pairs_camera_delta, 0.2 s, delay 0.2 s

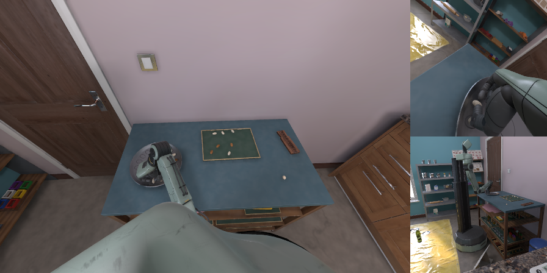R -274 233 818, 14 63 76, -99 12 8, 6, tips 22 38 128, 24 74 130, 8 52 89, -13 48 80. Base. Camera 1602, 0 -65 -76

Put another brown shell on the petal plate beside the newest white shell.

position x=+2 y=-21 z=-23 thumb thumb_x=+0 thumb_y=+0 thumb_z=+0 index index_x=+0 index_y=+0 index_z=+0 middle middle_x=+0 middle_y=+0 middle_z=+0 ring ring_x=+0 ring_y=+0 ring_z=+0 | base forward=+0 left=+0 turn_left=+0.0
